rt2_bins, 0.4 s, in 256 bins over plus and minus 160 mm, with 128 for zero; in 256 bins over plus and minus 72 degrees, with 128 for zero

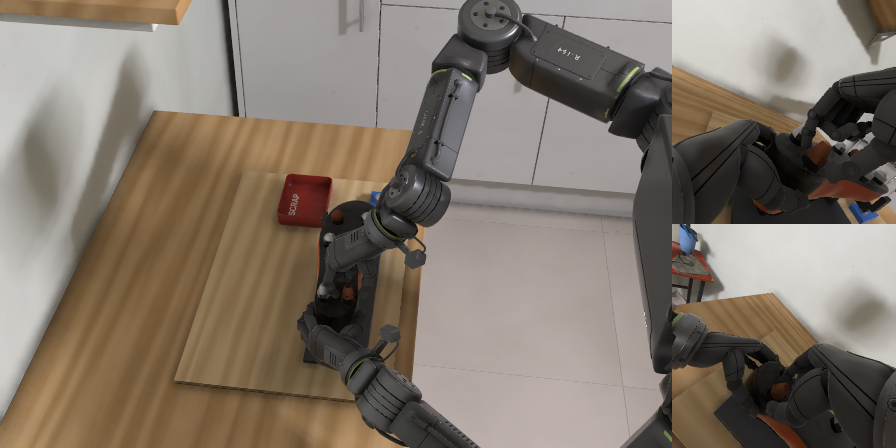R 515 -64 152, -2 0 -100, 99 15 -2, 15, tips 13 20 104, 13 59 105, 6 36 62, -9 34 55, -18 32 50. L 532 -59 107, -1 -97 -26, -100 1 0, 59, tips 12 -5 105, 18 -77 106, 4 -76 105, -10 -75 102, -23 -73 92. Base. Camera 408 816 1118, 10 -72 -68, -99 -14 0

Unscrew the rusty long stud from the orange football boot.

0 128 129 128 127 128 48 209 128 128 128 128 128 128 128 128 128 128 128 128 128 128 128 128 128 128 128 128 128 115 129 128 128 128 128 128 128 128 128 128 128 128 128 128 128 128 128 128
